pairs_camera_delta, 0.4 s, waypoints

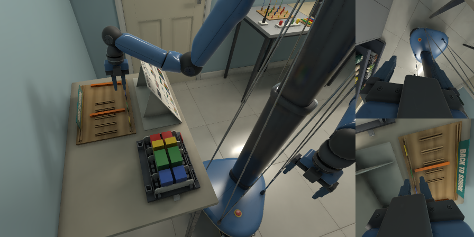R -263 -145 891, -6 75 66, -97 12 -22, 27. L 407 207 641, -3 65 76, -61 -61 51, 94. Base. Camera 762, 3 -65 -76

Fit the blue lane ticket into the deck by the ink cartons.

R: position x=-29 y=-19 z=+144 rotation rx=+0.4 ry=+8.6 rz=-10.3 | L: position x=+0 y=+0 z=+0 | base forward=+0 left=+0 turn_left=+0.0
